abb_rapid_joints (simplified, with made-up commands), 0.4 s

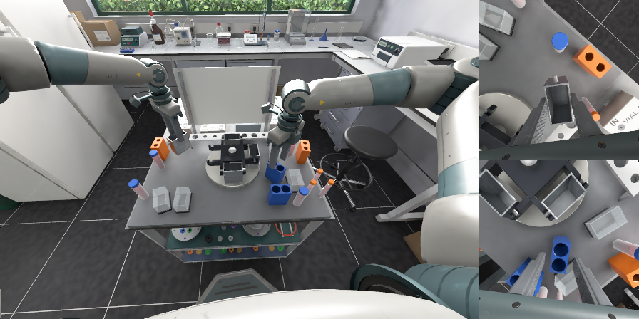R joints 103 46 -106 121 -86 79 -140, 516 -213 134, 0 0 -100, 56 -83 0, 56. L joints 110 25 -123 82 -68 69 -1, 701 183 149, 1 -1 -100, 74 67 0, 44. Torso joints 727. Base. Camera 135 -11 600, 66 -9 -75, -14 -99 0
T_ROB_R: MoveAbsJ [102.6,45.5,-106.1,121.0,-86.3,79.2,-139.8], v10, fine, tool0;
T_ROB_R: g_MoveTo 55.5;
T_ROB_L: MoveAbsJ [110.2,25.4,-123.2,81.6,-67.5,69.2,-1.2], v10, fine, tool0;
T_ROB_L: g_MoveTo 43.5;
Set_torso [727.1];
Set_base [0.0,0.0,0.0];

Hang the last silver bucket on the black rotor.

T_ROB_R: MoveAbsJ [102.7,45.5,-106.1,121.0,-86.2,79.3,-139.9], v10, fine, tool0;
T_ROB_L: MoveAbsJ [116.9,21.2,-124.1,87.2,-63.0,68.5,25.0], v200, fine, tool0;
T_ROB_L: g_MoveTo 33.5;
Set_base [0.1,0.1,0.0];
